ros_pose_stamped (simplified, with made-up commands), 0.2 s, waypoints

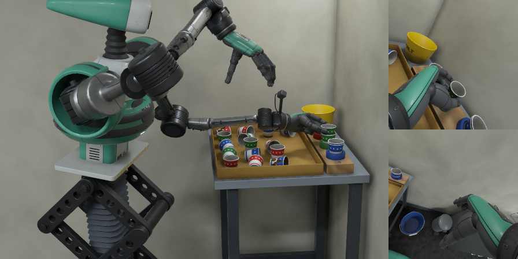R 431 -6 387, 0 0 -100, 100 0 0, 96, tips 15 -12 123, 21 106 124, 4 106 125, -13 107 122, -28 104 102. L 609 468 105, 94 -15 -30, -16 -99 1, 26, tips 15 -18 125, 15 -74 126, 6 -43 73, -10 -41 65, -21 -39 59. Base. Camera 719 -1469 748, -28 91 -32, 96 28 -4
right_pose: {position: {x: 0.4311, y: -0.0059, z: 0.3873}, orientation: {x: -0.707, y: -0.707, z: 0.000, w: 0.002}}
right_gripper: {position: 0.0960}
right_thumb: {thumb_x: 0.0149, thumb_y: -0.0120, thumb_z: 0.1231}
right_index: {index_x: 0.0211, index_y: 0.1056, index_z: 0.1242}
right_middle: {middle_x: 0.0039, middle_y: 0.1063, middle_z: 0.1253}
right_ring: {ring_x: -0.0126, ring_y: 0.1067, ring_z: 0.1216}
right_little: {little_x: -0.0282, little_y: 0.1044, little_z: 0.1022}
left_pose: {position: {x: 0.6087, y: 0.4682, z: 0.1052}, orientation: {x: 0.804, y: -0.061, z: 0.589, w: 0.051}}
left_gripper: {position: 0.0258}
left_thumb: {thumb_x: 0.0149, thumb_y: -0.0178, thumb_z: 0.1248}
left_index: {index_x: 0.0151, index_y: -0.0741, index_z: 0.1258}
left_middle: {middle_x: 0.0063, middle_y: -0.0431, middle_z: 0.0729}
left_ring: {ring_x: -0.0096, ring_y: -0.0406, ring_z: 0.0646}
left_little: {little_x: -0.0209, little_y: -0.0390, little_z: 0.0588}
base: {forward: 0.0000, left: 0.0000, turn_left: 0.000}

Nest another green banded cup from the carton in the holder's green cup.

right_pose: {position: {x: 0.4308, y: -0.0059, z: 0.3875}, orientation: {x: -0.707, y: -0.707, z: 0.000, w: 0.002}}
left_pose: {position: {x: 0.6085, y: 0.4682, z: 0.0963}, orientation: {x: 0.805, y: -0.061, z: 0.589, w: 0.050}}
left_gripper: {position: 0.0269}
left_thumb: {thumb_x: 0.0149, thumb_y: -0.0168, thumb_z: 0.1248}
left_index: {index_x: 0.0151, index_y: -0.0751, index_z: 0.1257}
left_middle: {middle_x: 0.0063, middle_y: -0.0432, middle_z: 0.0724}
left_ring: {ring_x: -0.0096, ring_y: -0.0406, ring_z: 0.0645}
left_little: {little_x: -0.0206, little_y: -0.0390, little_z: 0.0590}
base: {forward: -0.0001, left: -0.0002, turn_left: 0.000}
